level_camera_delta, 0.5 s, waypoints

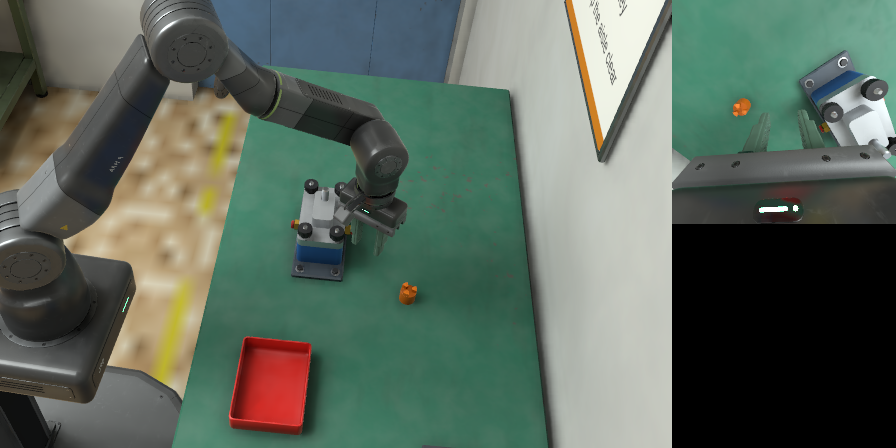R 124 1056 890, 1 100 0, -83 0 55, 36. Base. Camera 1175, 5 75 66, 100 -6 0

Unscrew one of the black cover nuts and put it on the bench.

R387483546500527500500 B500500500
